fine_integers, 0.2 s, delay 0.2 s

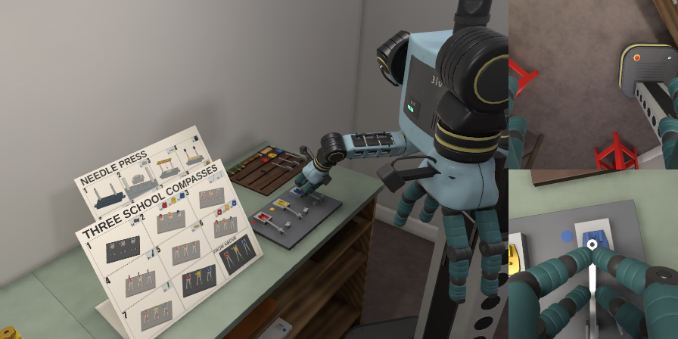R 297 -323 59, 25 -44 -86, -87 -49 0, 0, tips 18 -7 130, 19 6 130, -19 9 131, -19 -10 131. L 351 449 468, 0 0 -100, 0 -100 0, 112, tips 19 66 131, 19 -66 131, -19 -66 131, -19 66 131. Base. Camera 622 794 814, -12 -85 -51, -98 17 -5
29653,-32314,5925,24188,-14070,6527,0,1850,-701,13041,1857,607,13050,-1857,872,13138,-1857,-986,13111,35124,44894,46794,31395,-9,-35,11170,1859,6609,13105,1857,-6607,13105,-1857,-6606,13105,-1857,6612,13102,0,0,0

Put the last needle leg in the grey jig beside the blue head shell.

29646,-31947,5383,24210,-14093,6514,0,1850,-578,13030,1857,306,12952,-1857,335,12911,-1857,-504,12969,35130,44858,46807,31401,-3,-20,11170,1859,6609,13105,1857,-6607,13105,-1857,-6607,13105,-1857,6612,13102,1,9,4
